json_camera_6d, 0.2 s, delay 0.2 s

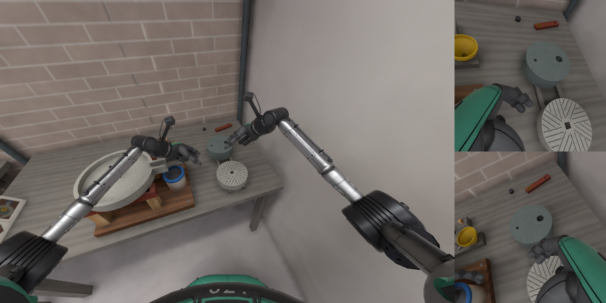R 9 -36 616, -74 58 34, 18 -32 93, 84, tips 15 -3 124, 24 97 125, 6 97 125, -10 40 66, -21 39 59. L -125 29 640, 77 50 38, 26 30 -92, 84, tips 15 3 124, 24 -96 125, 6 -96 125, -10 -40 66, -22 -39 60. Base. Head 0 42. Camera 677, 0 -71 -70
{"right": {"position": [0.009, -0.036, 0.616], "rotation": [-0.645, -0.751, -0.138, 0.175, -0.321, 0.931], "gripper": 0.084, "thumb": [0.015, -0.003, 0.124], "index": [0.024, 0.097, 0.125], "middle": [0.006, 0.097, 0.125], "ring": [-0.010, 0.040, 0.066], "little": [-0.021, 0.039, 0.059]}, "left": {"position": [-0.125, 0.029, 0.640], "rotation": [0.577, -0.810, -0.104, 0.259, 0.302, -0.917], "gripper": 0.084, "thumb": [0.015, 0.003, 0.124], "index": [0.024, -0.096, 0.125], "middle": [0.006, -0.096, 0.125], "ring": [-0.010, -0.040, 0.066], "little": [-0.022, -0.039, 0.060]}, "base": [0.000, 0.000, 0.000], "head": [-0.001, 0.734]}

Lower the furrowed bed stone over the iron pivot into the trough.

{"right": {"position": [0.031, -0.012, 0.647], "rotation": [-0.471, -0.881, 0.048, 0.350, -0.136, 0.927], "gripper": 0.084, "thumb": [0.015, -0.002, 0.124], "index": [0.024, 0.097, 0.125], "middle": [0.006, 0.097, 0.125], "ring": [-0.010, 0.040, 0.066], "little": [-0.021, 0.039, 0.060]}, "left": {"position": [-0.092, 0.045, 0.673], "rotation": [0.381, -0.916, 0.125, 0.442, 0.062, -0.895], "gripper": 0.085, "thumb": [0.015, 0.003, 0.124], "index": [0.024, -0.096, 0.126], "middle": [0.007, -0.097, 0.125], "ring": [-0.011, -0.040, 0.066], "little": [-0.021, -0.039, 0.060]}, "base": [0.000, 0.000, 0.000], "head": [0.002, 0.734]}
